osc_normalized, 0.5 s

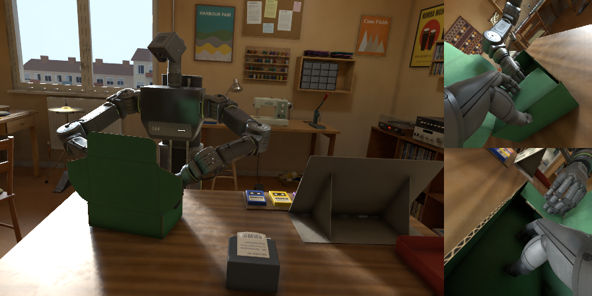R 537 -22 14, 0 1 -100, 19 98 1, 57, tips 11 4 104, 17 73 105, 3 74 105, -11 77 102, -23 78 91. L 562 105 80, 3 -22 -98, 9 97 -21, 51, tips 12 -8 105, 18 -71 105, 3 -72 105, -10 -67 102, -22 -68 92. Base. Camera 1424 346 494, -96 -8 -25, -10 99 6

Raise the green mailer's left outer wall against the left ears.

[0.000, 0.000, 0.000, 0.000, 0.000, 0.000, -0.45, 0.000, 0.000, 0.000, 0.000, 0.000, 0.000, 0.000, 0.000, 0.000, 0.000, 0.000, 0.000, 0.000, 0.000, 0.000, 0.001, 0.042, -0.152, 0.153, -0.011, 0.007, 0.26, 0.005, -0.043, -0.004, -0.002, 0.035, -0.001, 0.000, 0.034, 0.000, 0.000, 0.023, 0.000, -0.003, 0.028, 0.001, 0.000, 0.000, 0.000]
